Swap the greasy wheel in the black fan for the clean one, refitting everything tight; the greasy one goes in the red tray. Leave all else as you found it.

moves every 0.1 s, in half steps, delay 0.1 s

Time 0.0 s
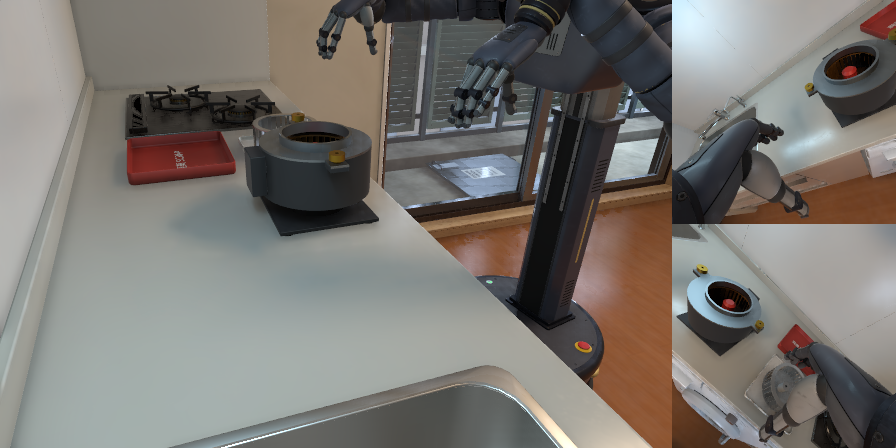C528 R507548548500600500413500451096t515488623i521606624m504606625r487607622l472604602e521533634 L557553450500600500587500549096t515512623i521394624m504394625r487393622l472396602e640554446

hold
B504500504
B514500516
B528501533
R494504492 L496504493 B542502548
L497508489 B553503558
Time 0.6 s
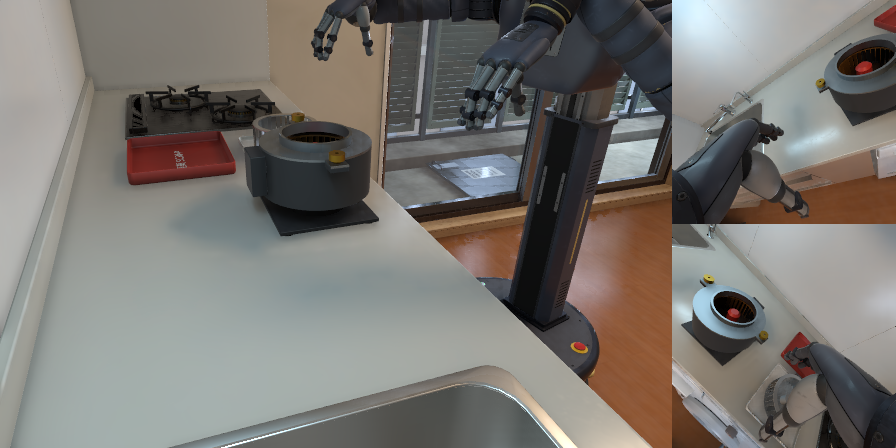C528 R504547536500600499416499445096t515488623i521606624m504606625r487607622l472604602e514533625 L560553441500600499584501555096t515512623i521394624m504394625r487393622l472396602e642554443

R497504489 L498506490 B559503565
B562504569
B562504569
B558503564
B549503554
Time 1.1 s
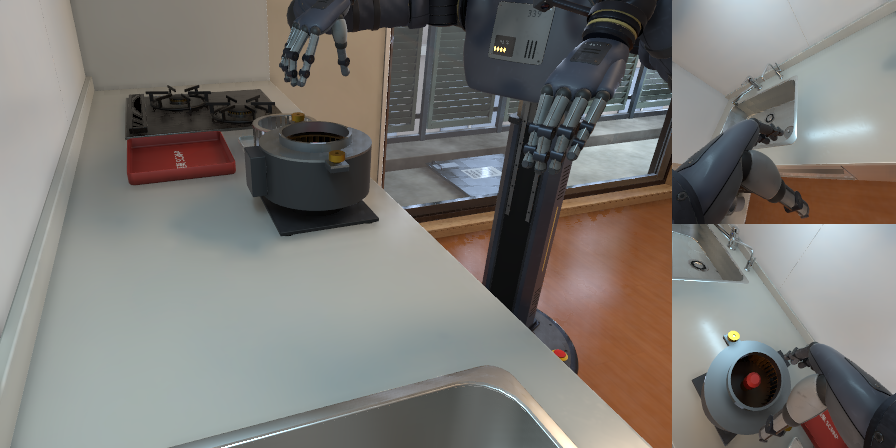C528 R492548478500600500433500425096t515488623i521606624m504606625r487607622l472604602e477533563 L571554401500600500566500575096t515512623i521394624m504394625r487393622l472396602e651554426

B538502544
R503496508 B526501529
L503494508
R500496511 L497494509 B502501496
B499501482
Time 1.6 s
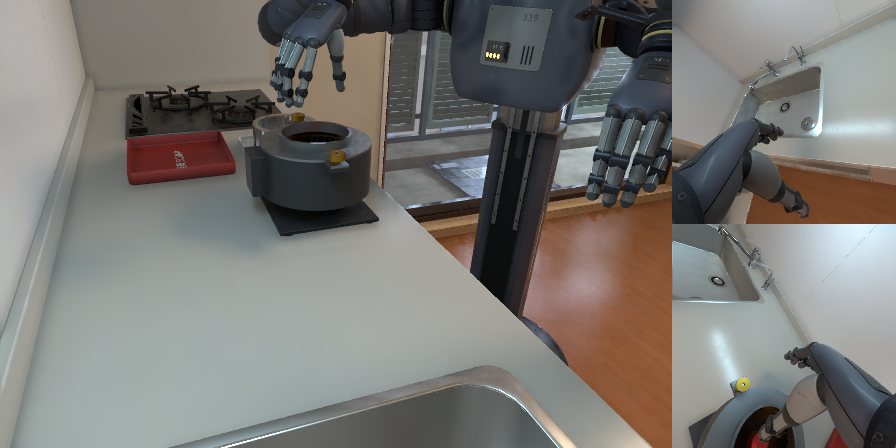C528 R492548457500600501441501420096t515488623i521606624m504606625r487607622l472604602e469533542 L578554388500600501559500580096t515512623i521394624m504394625r487393622l472396602e655554421

B500501468
R496502499 L496502499 B500501455
B500501445
R497500503 L497500503 B500501436
B500501429
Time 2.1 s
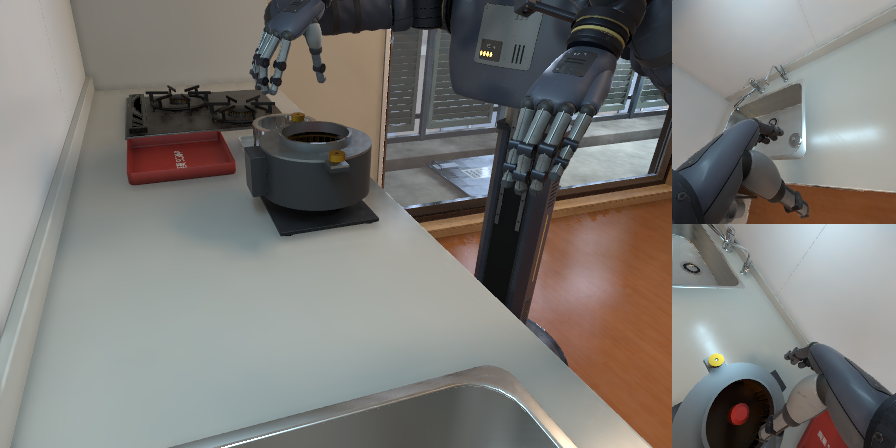C528 R480548476500600500429500429096t515488623i521606624m504606625r487607622l472604602e470533560 L554554395500600500571500571096t515512623i521394624m504394625r487393622l472396602e639554415

R500498506 L499498504 B500501424
B500501423
B501501424
B501501428
B500501434
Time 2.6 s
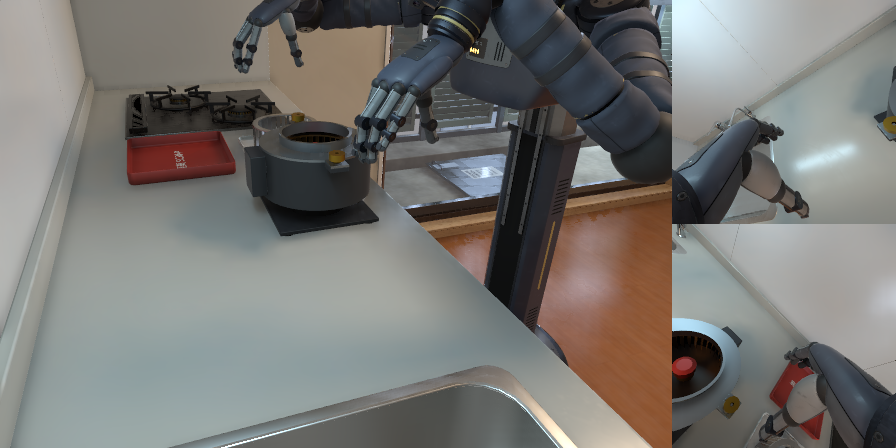C528 R466548514500600500413500452096t515488623i521606624m504606625r487607622l472604602e480533596 L515554415500600500587500549096t515512623i521394624m504394625r487393622l472396602e602554411

B500501443
B501501454
R501500496 L503500497 B501501467
B500501480
R501500496 L503500497
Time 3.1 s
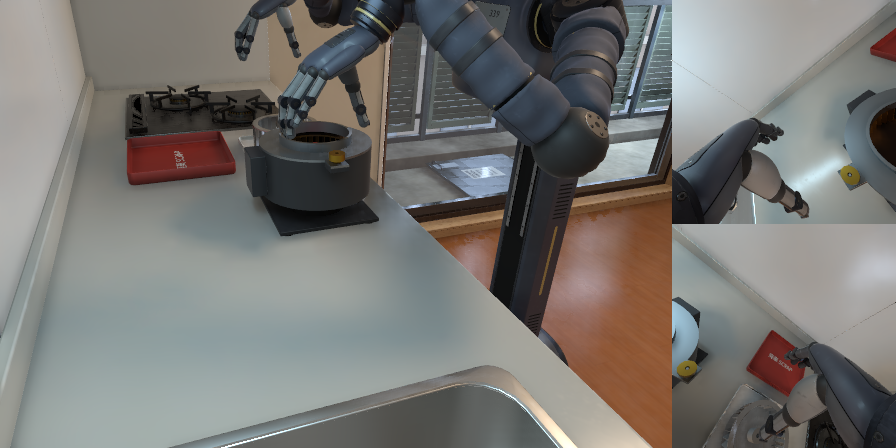C528 R463548539500600500405500468096t515488623i521606624m504606625r487607622l472604602e492533619 L494553433500600500595500532096t515512623i521394624m504394625r487393622l472396602e576554414

R503498497 L506498497
hold
hold
hold
L499500501
